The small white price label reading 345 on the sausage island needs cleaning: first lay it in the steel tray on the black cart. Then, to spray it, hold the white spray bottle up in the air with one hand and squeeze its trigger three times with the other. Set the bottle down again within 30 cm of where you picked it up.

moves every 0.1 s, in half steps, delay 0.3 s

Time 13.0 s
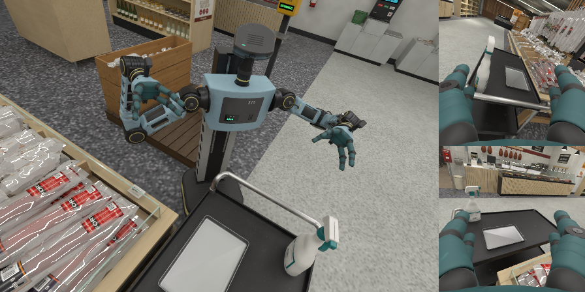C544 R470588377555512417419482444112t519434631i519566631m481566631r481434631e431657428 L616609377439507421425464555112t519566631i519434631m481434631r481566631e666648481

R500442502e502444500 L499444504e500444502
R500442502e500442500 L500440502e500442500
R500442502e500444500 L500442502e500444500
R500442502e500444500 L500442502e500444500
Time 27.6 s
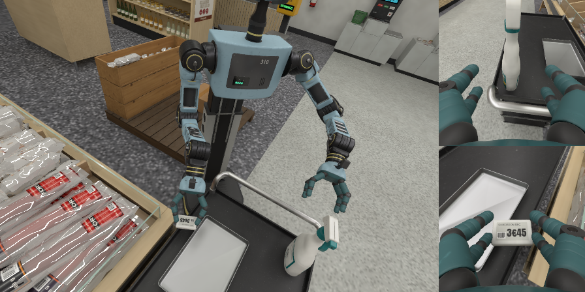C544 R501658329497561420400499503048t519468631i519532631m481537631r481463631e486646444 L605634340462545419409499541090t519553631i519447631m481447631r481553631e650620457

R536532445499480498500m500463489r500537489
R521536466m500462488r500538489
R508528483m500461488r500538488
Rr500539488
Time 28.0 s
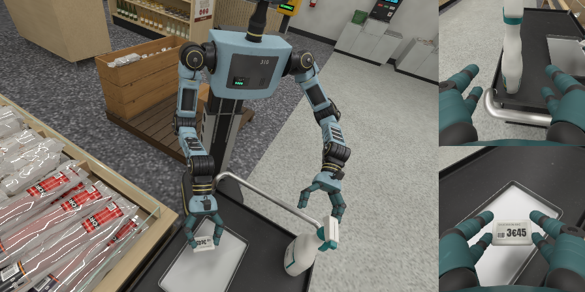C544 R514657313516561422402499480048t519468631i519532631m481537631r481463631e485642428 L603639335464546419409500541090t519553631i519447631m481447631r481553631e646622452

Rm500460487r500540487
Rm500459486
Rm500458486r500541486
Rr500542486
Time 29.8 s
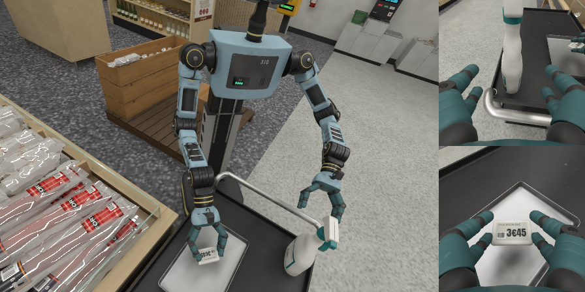C544 R517663308520560422403500476048t519468631i519532631m481537631r481463631e486641424 L603639335464546419409500541090t519553631i519447631m481447631r481553631e646622453

R502536500
R500528500
R500522500t500492500i500508500m500463488r500537488
R500512500t500486500i500514500m500469492r500531492
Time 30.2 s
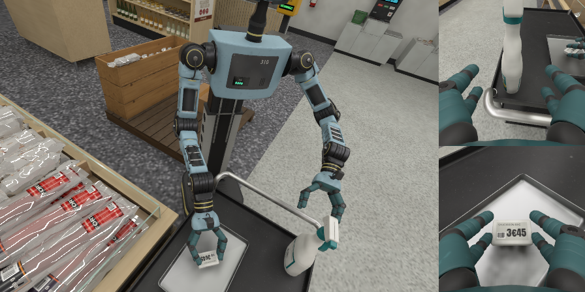C544 R518670308520560422403500476048t519468631i519532631m481537631r481463631e487641424 L603639335464546419409500541090t519553631i519447631m481447631r481553631e646622453

Rm500471493r500529493
R500500502m500472494r500528494
Rm500474495r500526495
Rm500475495r500525495
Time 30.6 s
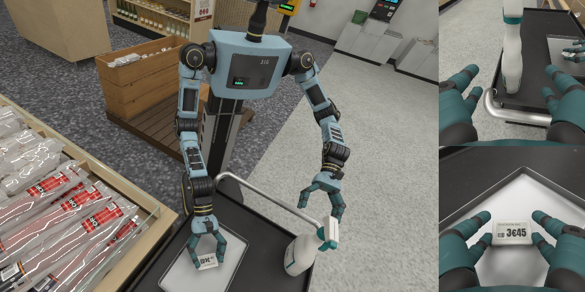C544 R518674307520560422403500476060t519461631i519538631m481537631r481463631e487641424 L603639335464546419409500541090t519553631i519447631m481447631r481553631e646622453

Rm500477496r500523496
Rm500478496r500522496
Rm500480497r500520497
Rm500482497r500518497
Rm500483498r500517498
Rm500485498r500515498
Rm500487498r500514498
Rm500488498r500512498
Rm500490499r500511499
Rm500492499r500509499
Rm500493499r500508499
Rm500495500r500506500
Rm500496500r500504500
Rm500498500r500503500
Rm500499500r500502500
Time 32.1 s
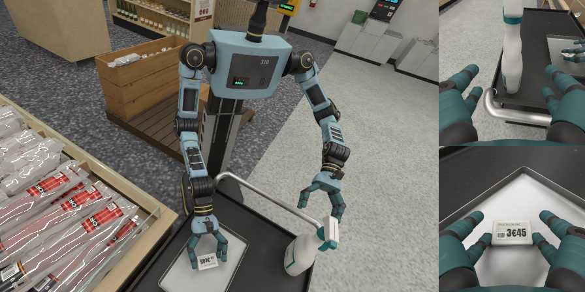C544 R518674307520560422403500476075t519454631i519545631m481538631r481462631e487641424 L603639335464546419409500541090t519553631i519447631m481447631r481553631e646622453

Rm500500501r500500499
Rm500501500r500499500
Rm500503500r500497500
Rm500504500r500497500
Rm500505500r500496500
Rm500506500r500496500
Rm500506500r500496500
Rm500506500
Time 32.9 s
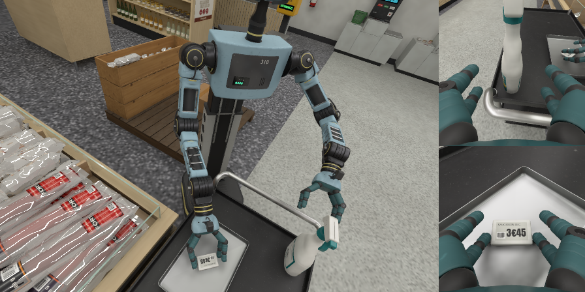C544 R518674307520560422403500476075t519454631i519545631m481541631r481458631e487641424 L603639335464546419409500541090t519553631i519447631m481447631r481553631e646622453

Rm500505500
hold
R500498502t500499500i500502500m500504499r500498500 L498500500
R499486504 L493512488
R498470508 L484528473500498500500t500499500i500501500m500501500r500499500
R497450514m500499500 L474548456t500495501i500507501m500507501r500493501
R493434521e486502507 L469560443500496500500t500496500i500504500m500504500r500496500
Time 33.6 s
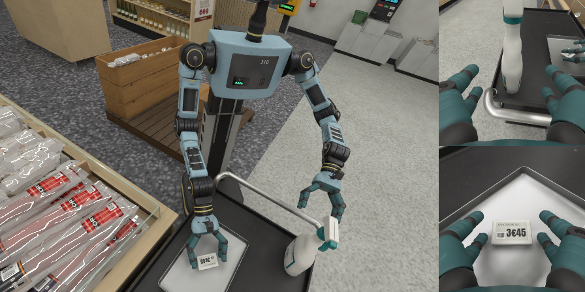C544 R518674307520560422403500476076t519454631i519546631m481547631r481454631e487641424 L603639335464546419409500541090t519553631i519447631m481447631r481553631e646622453

R490418531m500498500 L468564438t500491501i500513501m500513501r500487501
R490406539 L467560440498496500500t500497499i500502499m500502499r500498499
R489406543 L470552445t500495500i500508500m500508500r500492500
R490414541 L475544451t500487499i500518498m500518498r500482498
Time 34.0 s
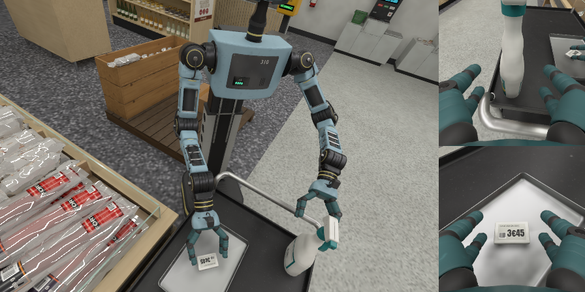C544 R518668309520560423403500476078t519453631i519547631m481549631r481453631e486642426 L600646329464546419408500540083t519550632i519451632m481451632r481549632e641624448

R492428533 L478536455t500497500i500504500m500504500r500496500
R494446525 L482528463t500503500i500495500m500495500r500505500
R496466516 L488516474t500507500i500489500m500490500
R498482510
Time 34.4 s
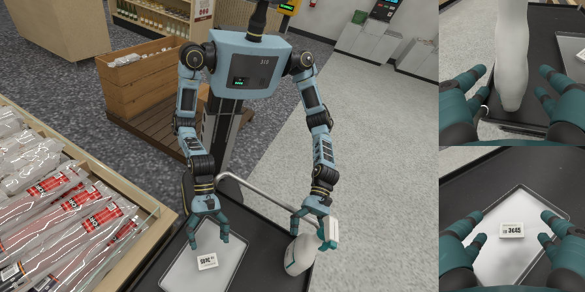C544 R516654315520560422403500476078t519453631i519547631m481548631r481453631e484643428 L595655319465545418408500539065t519542631i519460632m481460632r481540632e632624439

Li500497500
Lt500494500i500506500m500506500r500495500
Lt500488500i500511500m500512500r500489500
Lt500488500i500511500
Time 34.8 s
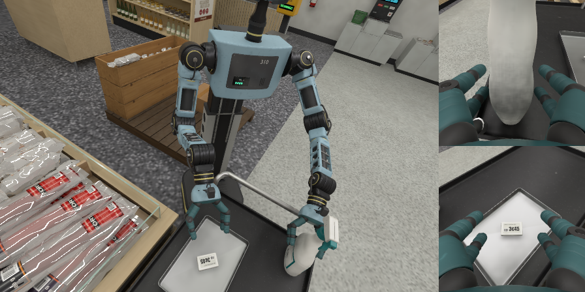C544 R515647318520560423403500476078t519453631i519547631m481548631r481453631e484643429 L593658314465545418408500539072t519544631i519456631m481457631r481543632e627622434

Lt500489500i500511500m500511500r500489500
Lt500498499i500504499m500505499r500496499
Lt500487497i500520495m500522495r500481495
Lt500476493i500536488m500538487r500465488
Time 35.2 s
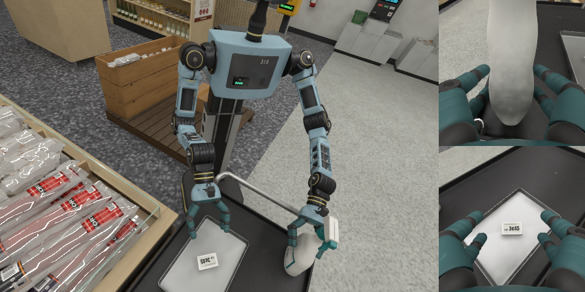C544 R515647318520560423403500476078t519453631i519547631m481548631r481453631e484643429 L593658314466545418408500539054t519535631i519464631m481465631r481536632e627622434

Lt500471491i500542483m500544482r500459483
Lt500472491
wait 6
L500484506
L500468506
L501442504
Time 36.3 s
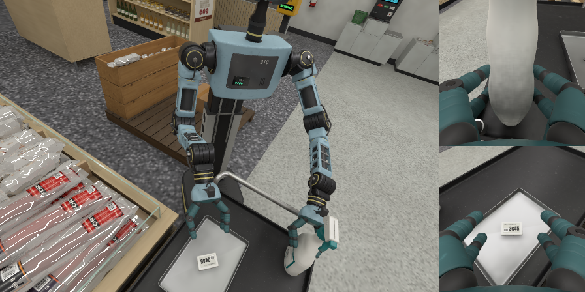C544 R515647318520560423403500476078t519453631i519547631m481548631r481453631e484643429 L593659314466545418408500538048t519532630i519467631m481467631r481532631e627622434

R501494504 L497416505500500500500
R507490512500498494500 L499392514503502497500
R517482521499498487500 L497376522508506492500e529472493
R529474532499498477500 L497370536516512487500
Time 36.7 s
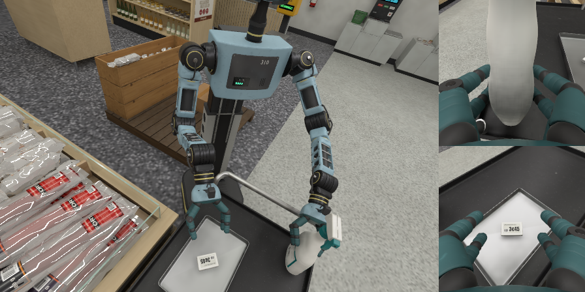C544 R515647318520560423403500476078t519453631i519547631m481548631r481453631e484643429 L593654314466546418408500538048t519532630i519467631m481467631r481532631e628622434

R539466541499498471500 L496374549523518481500
R548460549501498463500e518508527 L496384557529522476500
R555454553500496459500 L495394561531524475500
R558452558500496457500 L495412563531524473500
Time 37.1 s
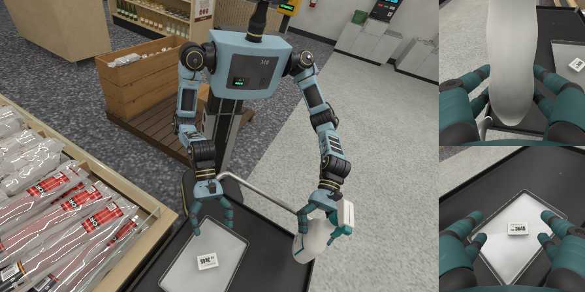C544 R518644321525558423404508475078t519453631i519547631m481548631r481453631e485643430 L593637317465552422409502541048t519532630i519467631m481467631r481532631e633618434

R560450558499496454500 L495428563531524473500
R560452558499496454500 L495446563531526473500
R560450558499496452500 L495458563533526473500
R560450558499496452500 L493466562533526473500
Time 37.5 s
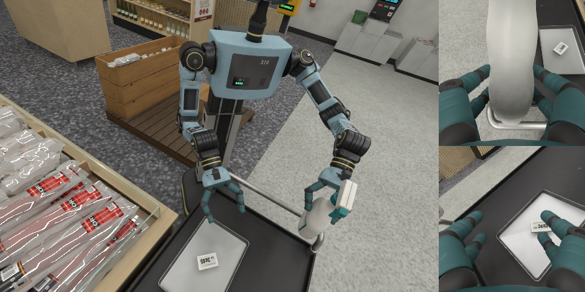C544 R527637329538552423408529473078t519453631i519547631m481548631r481453631e488645436 L592622327465569436415506553048t519532630i519467631m481467631r481532631e638608430

R562450559499496452500 L493470562533524473500
R562450559499496452500 L495480563533524473500
R560450558499496454500e519498546 L495494563533524473500
R560450558499496454500e502500542 L493510562533524473500
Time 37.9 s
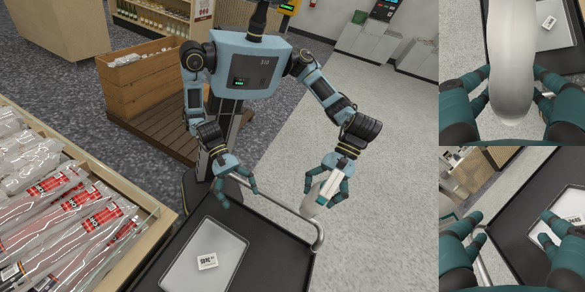C544 R537629338551540424419551472078t519453631i519547631m481548631r481453631e494646444 L591617336470584455424507565048t519532630i519467631m481467631r481532631e639600427

R558454558498496456500e489502536 L493524560531524473500
R553458552498496458500e486502532 L493530554529522476500
R546464546499496463500e493500529 L492532549526518480500
R536468538499496471500e495498521 L494526540521516483500
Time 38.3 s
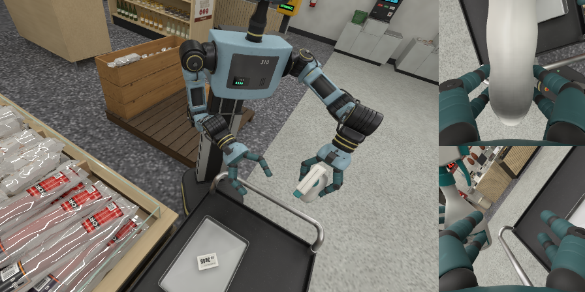C544 R547621347561526425434570471078t519453631i519547631m481548631r481453631e498646452 L591617346478594474434505575048t519532630i519467631m481467631r481532631e637594423

R528476530499496477500e495498513 L496518532516512487500
L497508520510508492500
R508492510
hold
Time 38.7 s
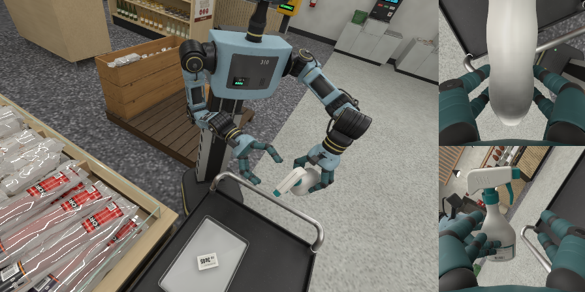C544 R555615354566513426450581470078t519453631i519547631m481548631r481453631e497646458 L590623353488599489442501582048t519532630i519467631m481467631r481532631e634593422

hold
L499494504
hold
hold
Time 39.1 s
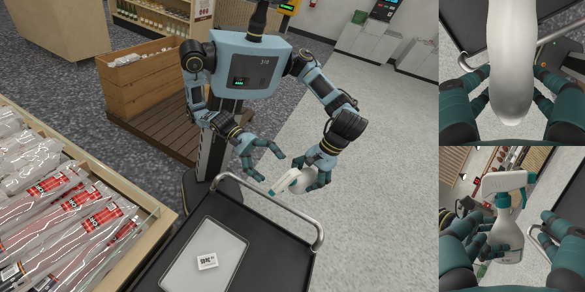C544 R557614355567510426454583469078t519453631i519547631m481548631r481453631e497646459 L590624355490599493444500583048t519532630i519467631m481467631r481532631e633593421

R510500492
R524500479t500501500i500498500m500498500r500501500e510500469
R537502466t500505500i500493500m500492500r500506500e515500454
R545502460t500503500i500497500m500497500r500503500e514500444
R546502458t500506500i500491500m500490500r500509500e516498444
R541502459t500500501i500501500m500501500r500500499e512496443
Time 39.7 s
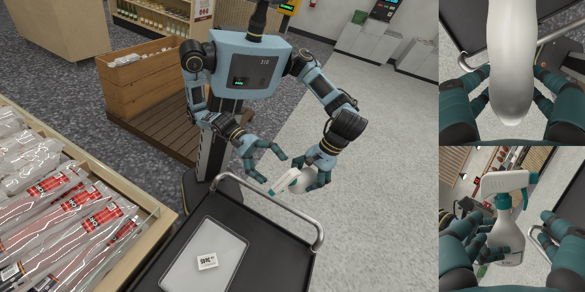C544 R559614353567510427454583469077t519454631i519546631m481547631r481453631e498646457 L590624355490599493444500583048t519532630i519467631m481467631r481532631e633593421

R535502466t500499500i500501500r500499500e512494451
R528502472e512494462
R516502483m500502500e510496476
R508500492e508498485
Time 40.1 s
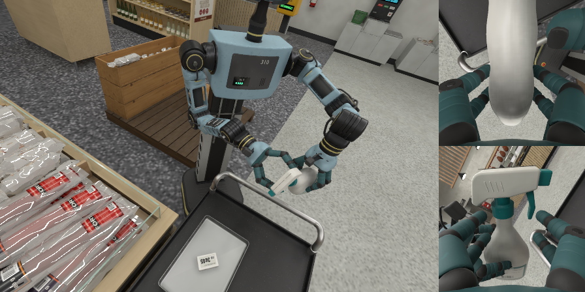C544 R566615346567510427454583469067t519458631i519541631m481541631r481459631e500645449 L590625355490599493444500583048t519532630i519467631m481467631r481532631e633593421

Re504500493
hold
hold
Rt500506500i500494500m500493500r500506500
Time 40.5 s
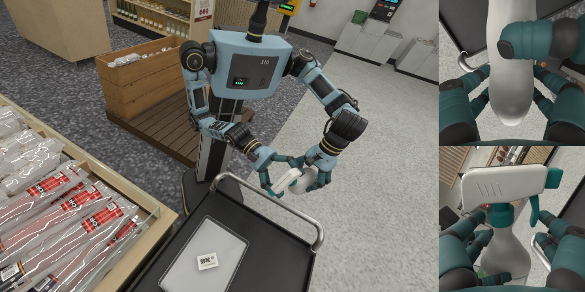C544 R569615342567510427453583469071t519456631i519543631m481544631r481456631e501645444 L590625355490599493444500583048t519532630i519467631m481467631r481532631e633593421

R499496504t500512500i500488500m500487500r500512500
Rt500512500i500488500
Rt500512500i500501500m500488500r500512500
Rt500501500i500499500m500495500r500501500
Rt500510498i500478497m500485497r500516497
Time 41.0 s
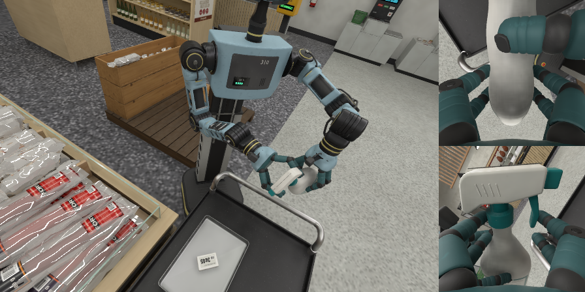C544 R569615342567510427454583469058t519464631i519538631m481536631r481462631e502645444 L590625355490599493444500583048t519532630i519467631m481467631r481532631e633593421

Rt500519494i500458489m500472490r500531490
Rt500528490i500450481m500463482r500543482
Ri500457482m500473486
Ri500463484m500478489r500538484
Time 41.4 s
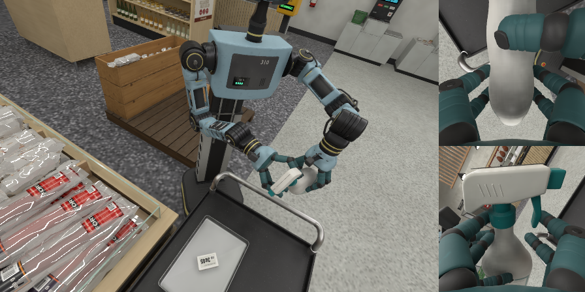C544 R570615342567510427454583469054t519468631i519538631m481524630r481466631e502645444 L590625355490599493444500583048t519532630i519467631m481467631r481532631e633593421

Rt500523492
Rt500518495i500471490m500483493r500529490
R495502503t500506499i500490498m500494498r500510498
R493504502t500499500i500501500m500501500r500499500
Rt500497500i500503500m500503500r500497500
Rt500497500i500502500m500505501r500497500
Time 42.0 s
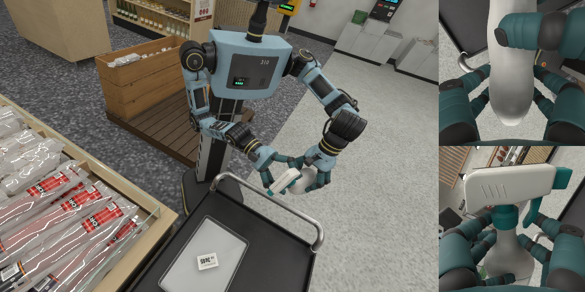C544 R570614343568510427455584470042t519472630i519530631m481515627r481470630e502645444 L590625355490599493445500583048t519532630i519468631m481467631r481532631e633593421

Rt500491500i500503500m500521503r500492500
Rt500491500i500503499m500521503r500492500
Rt500491500m500518502r500492500 Lt500473492m500543481r500460484
Rt500498501i500501500m500510501r500498500
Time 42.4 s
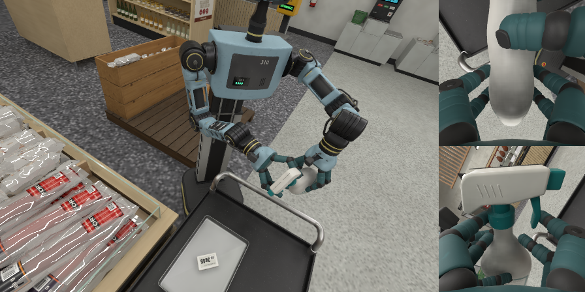C544 R569615342567510427454583469058t519465630i519540631m481518628r481463631e502645444 L590625355490599493445500583048t519532630i519468631m481467631r481532631e633593421

Rt500502501i500499501r500502501
Rt500508501i500493501m500493501r500507501
R500496502t500512500i500488500m500488500r500513500
R501496504t500512500i500488500m500488500r500512500
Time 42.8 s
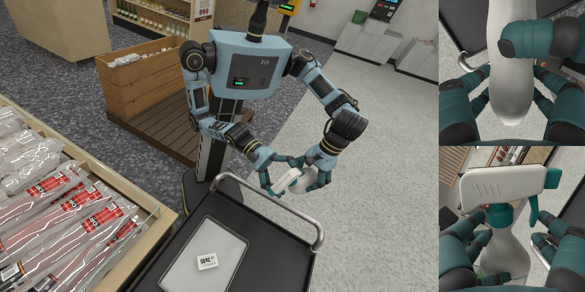C544 R569615342567510427454583469069t519457631i519542631m481538631r481456631e501645444 L590625355490599493444500583048t519532630i519467631m481467631r481532631e633593421

Rt500501500i500499500m500496500r500501500
R499496504t500509498i500481497m500487497r500516497
Rt500520495i500462489m500472490r500532491
Rt500529491i500451481m500463482r500543484
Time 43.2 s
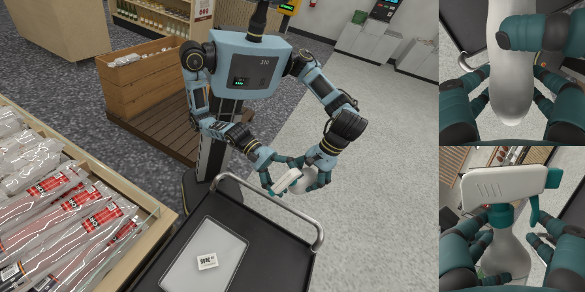C544 R569615342567510427454583469057t519466632i519538632m481528631r481464632e502645444 L590625355490599493444500583048t519532630i519467631m481467631r481532631e633593421

Ri500457482m500473485
Rt500523492i500464484m500478488
hold
Rt500517495i500472490m500483492r500529490
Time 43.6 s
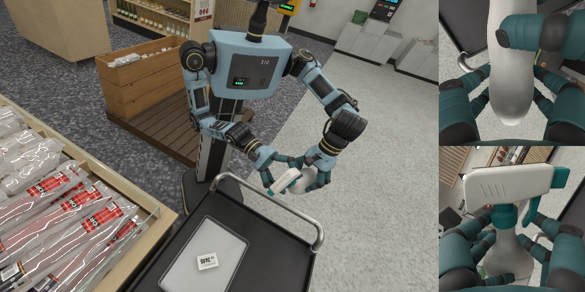C544 R570614343567510427454584469042t519471630i519529631m481514627r481469630e502645444 L590625355490599493445500583048t519532630i519468631m481467631r481532631e633593421

R496502501t500506499i500490498m500494498r500510498
R494504500t500499500i500501500m500501500r500499500
Rt500497500i500503500m500503500r500497500
Rt500497500i500502500m500505501r500497500
Rt500491500i500503499m500521503r500492500
Rt500491500i500503499m500522503r500492500
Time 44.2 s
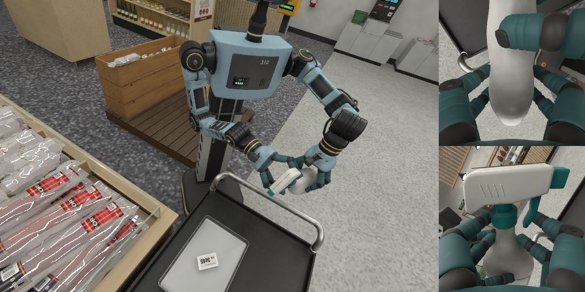C544 R570615343568510427455584469048t519469630i519533631m481514627r481467631e502645444 L590625355490599493445500583048t519532630i519467631m481467631r481532631e633593421

R499498504t500492500m500519502r500492500
Rt500499500i500501500m500511501r500499500
Rt500503501r500503501
Rt500507501i500493501m500493501r500507501
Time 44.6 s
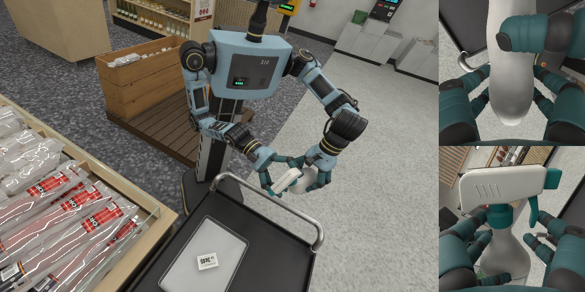C544 R569615342567510427454583469065t519459630i519540631m481529630r481459631e502645444 L590625355490599493444500583048t519532630i519467631m481467631r481532631e633593421

R499496504t500513500i500487500m500488500r500512500
Rt500512500i500488500m500488500r500512500
R501494504t500501500i500499500m500496500r500500499
R499496504t500509499i500480497m500487497r500516498
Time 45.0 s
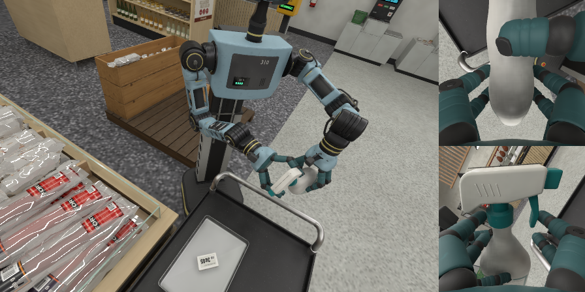C544 R569615342567510427453583469064t519460631i519540631m481538631r481459631e502645444 L590625355490599493444500583048t519532630i519467631m481467631r481532631e633593421

Rt500520495i500462489m500472490r500532491
Rt500529491i500452481m500463482r500543484
Ri500458482m500472485
Ri500463484m500478489
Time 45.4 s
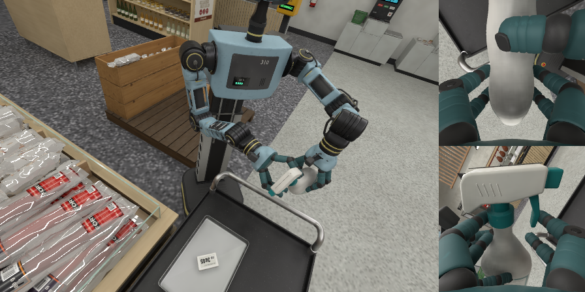C544 R569615342567510426454583469057t519465631i519538631m481527631r481463631e502645444 L590625355490599493444500583048t519532630i519467631m481467631r481532631e633593421

Rm500479489
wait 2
R496502501t500512497i500480494m500489495r500520495
R494504500t500499500i500499500m500499500r500499500
Rt500498500i500502500m500502500r500498500
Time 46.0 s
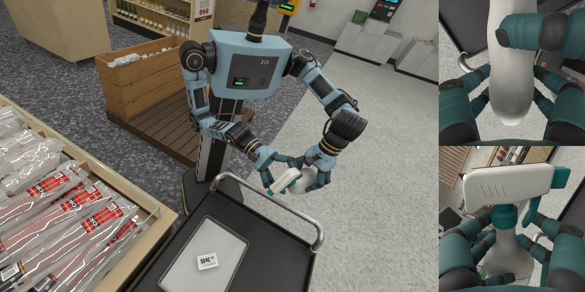C544 R570614343568510427455584469042t519471630i519529630m481514627r481470630e502645444 L590625355490599493445500583048t519532630i519468631m481467631r481532631e633593421

Rt500497500i500503500m500504500r500497500
Rt500493500i500504500m500519503r500493500
Rt500486500i500510500m500527504r500486500
Rt500485500i500511500m500525503r500485500
R497498505t500493500i500507500m500517501r500493500
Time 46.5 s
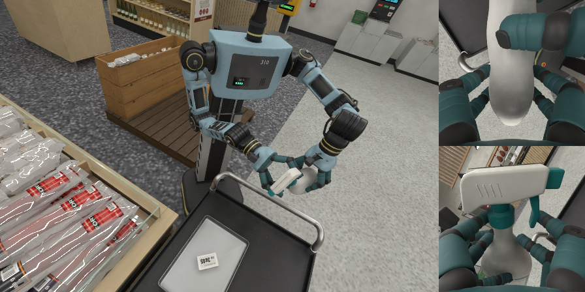C544 R569615342567510427454583469057t519465631i519538631m481515627r481463631e502645444 L590625355490599493444500583048t519532630i519467631m481467631r481532631e633593421

R488496516t500500501i500502500m500509500r500501500
R476494529t500503500i500499500
R459492548t500502500
R448490561 L499492504
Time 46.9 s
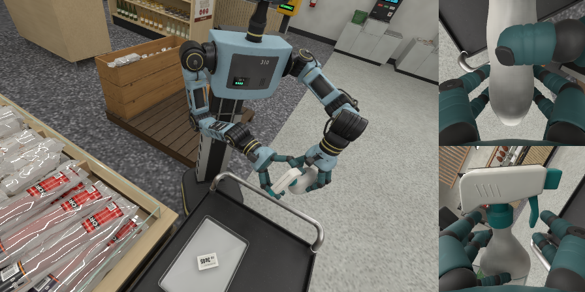C544 R569615342567510427454583469080t519451631i519547631m481541631r481450631e502645444 L590625355490599493444500583048t519532630i519467631m481467631r481532631e633593421

R442488568m500501500e454508554 L499486496495496503500
R442488566e450504553 L499478487490492508500
R449492557e454502546 L502468474482488514500
R460492546e464500538 L504460466477486517500
